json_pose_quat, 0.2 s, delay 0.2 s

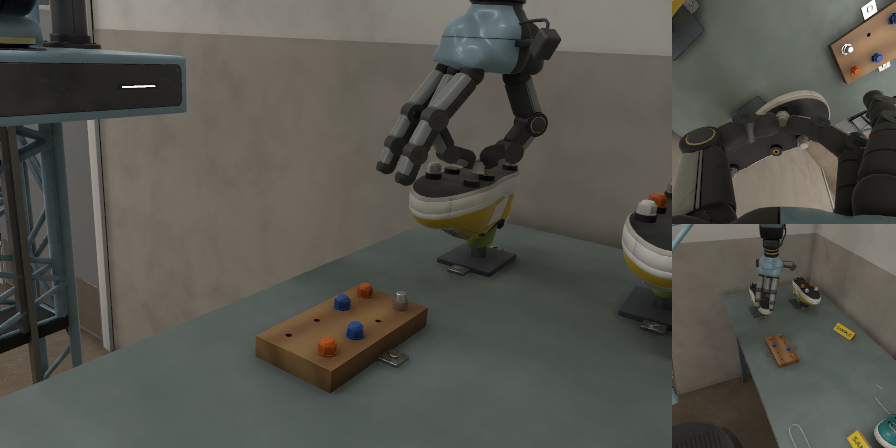R 597 292 962, 0 0 -100, -65 -76 0, 8, tips 0 -18 158, 30 101 173, 0 13 160, -30 100 174. Camera 819 -349 1083, -52 80 -30, 83 55 6
{"arm": {"position": [0.597, 0.292, 0.962], "rotation": [0.002, -0.938, 0.346, 0.001], "gripper": 0.008, "thumb": [0.000, -0.018, 0.158], "index": [0.030, 0.101, 0.173], "middle": [0.000, 0.013, 0.160], "ring": [-0.030, 0.100, 0.174]}}

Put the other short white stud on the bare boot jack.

{"arm": {"position": [0.593, 0.296, 0.954], "rotation": [0.003, -0.938, 0.346, 0.000], "gripper": 0.000, "thumb": [0.000, -0.015, 0.156], "middle": [0.000, 0.008, 0.158]}}
